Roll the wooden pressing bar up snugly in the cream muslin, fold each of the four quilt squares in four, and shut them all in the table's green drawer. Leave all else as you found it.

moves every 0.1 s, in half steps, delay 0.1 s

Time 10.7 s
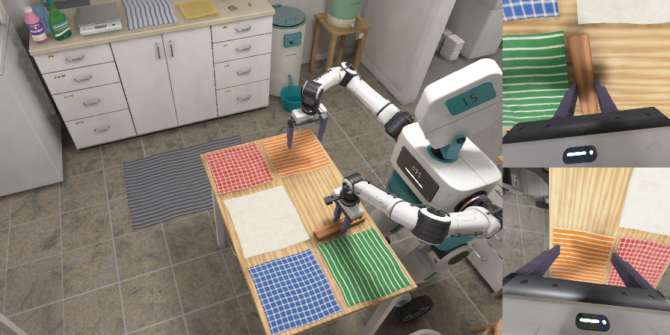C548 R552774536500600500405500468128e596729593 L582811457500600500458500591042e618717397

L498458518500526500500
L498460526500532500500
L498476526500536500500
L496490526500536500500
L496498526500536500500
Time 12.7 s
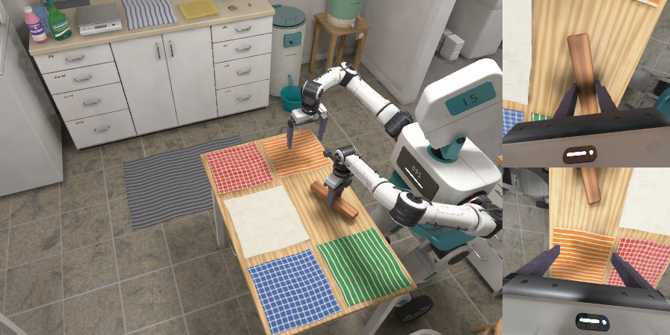C548 R552774536500600500405500468128e596729593 L579805485500600500578500562042e610726417

L500500518500528500500
L498500516500524500500
L498502512500522500500
L500510510500522500500
L500516508500520500500
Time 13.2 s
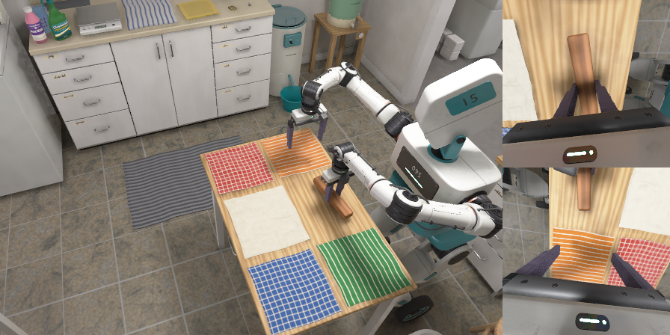C548 R552774536500600500405500468128e596729593 L579806489500600500591500542042e609728421

L498524506500518500500
L498528504500514500500
L500520502
hold
hold
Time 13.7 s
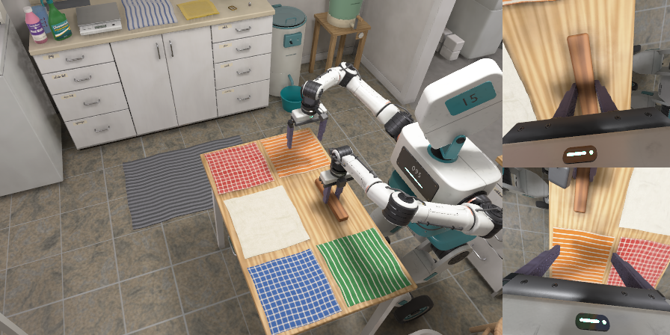C548 R552774536500600500405500468128e596729593 L579811490500600500595500533042e609732422

hold
L500500500500500500518
hold
hold
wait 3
R490516488500500500482 L500472498e506480498
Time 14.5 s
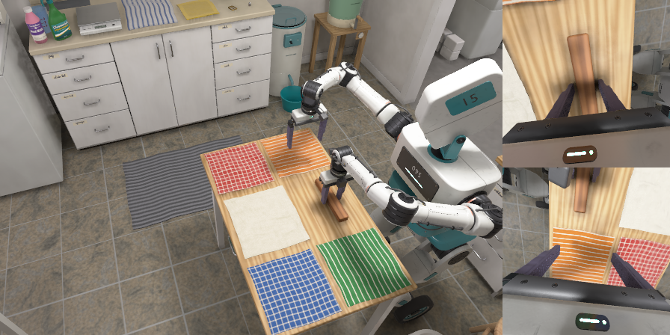C548 R552774536500600500405500468128e596729593 L579811490500600500595500533060e609732422

R480530476500500500466 L498448494e510466494
R474538468 L494452488
R472538464500500500460 L488470482500500500497
R470540458500500500460 L476486470
R468540452500500500468 L464496456
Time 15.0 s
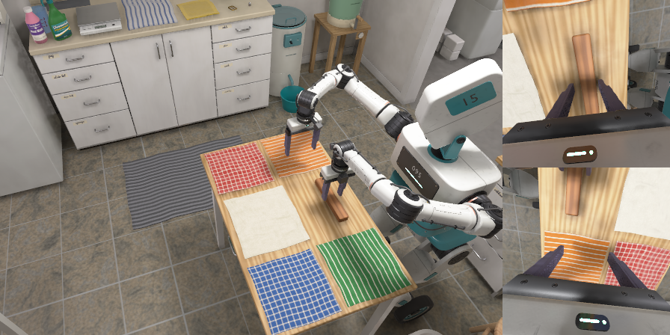C548 R547782529500600500405500468088e590729587 L577802487500600500595500533059e610727419

R466540448 L450504442500500500497
R464540444500500502489 L440504432500500500492
R464540444 L434504426
R466540444500500500491e468500448 L432504424500500500496e500512478
R468538448e472500450 L434504426e500510486
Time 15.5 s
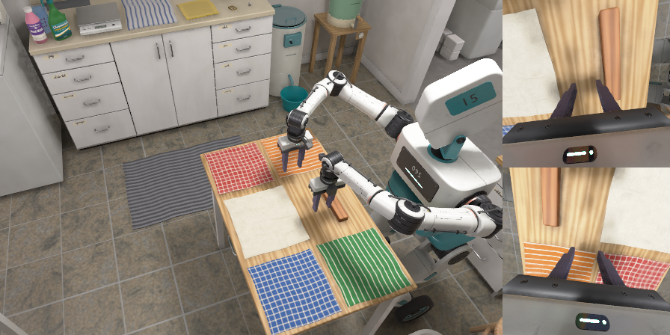C548 R537793514500600501405501468048e580729573 L562802470500600500595500532045e610731411

R472536452498500502496 L438504430e498512490
R476536460 L448506440
R480532468 L458508454
R486530478 L472510470
R492528486 L484510484498500502497
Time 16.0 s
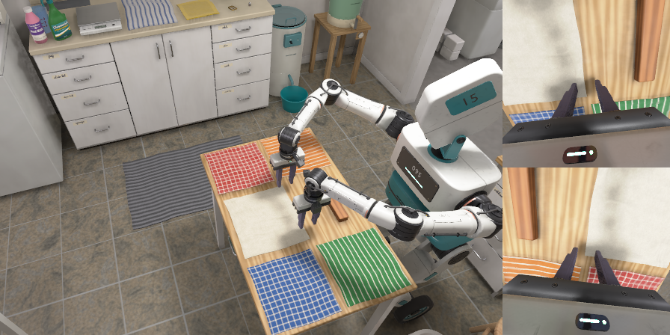C548 R531803503500600500405500468043e574732563 L548804454500600501595499533045e609735410

R494526494 L492514490
R496524494 L494522494500500500500
R496524494 L496526496
R498522496 L496526498
R498518498 L498522496
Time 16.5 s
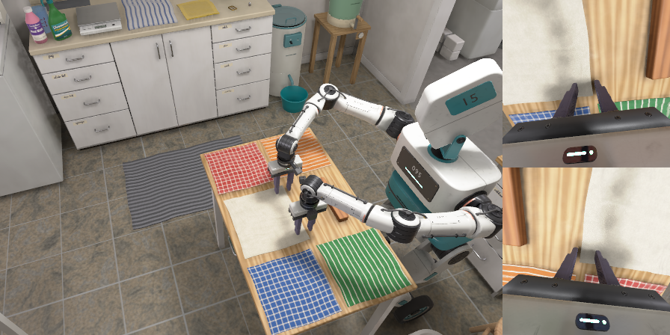C548 R529810501500600500405500468043e573735562 L546809451500600500595500532042e608738410

R498514498 L498520496
hold
R500502500
hold
R500502500
R500502500500500500492 L500500502500500500493
L500502500
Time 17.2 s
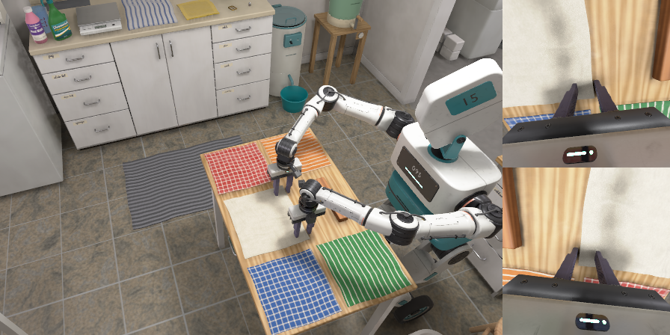C548 R529812501500600500405499468043e573736561 L545812451500600500595500532042e608740410

R500504500 L500502500
hold
hold
R500504500500500498493 L500502500500500500493
hold
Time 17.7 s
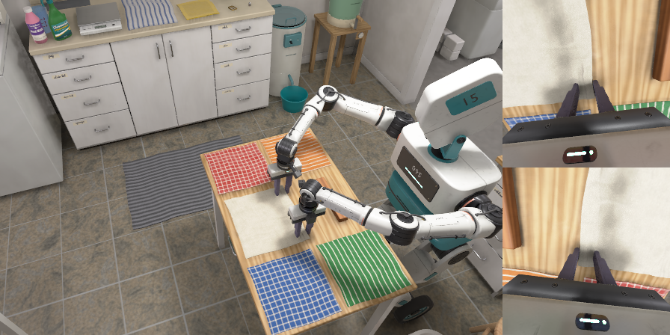C548 R529812501499600499405499468028e573736561 L545812451500600500595500532028e608740409

hold
hold
R502504500502500498493 L500502500500500498493
hold
hold
R500504502500500500500
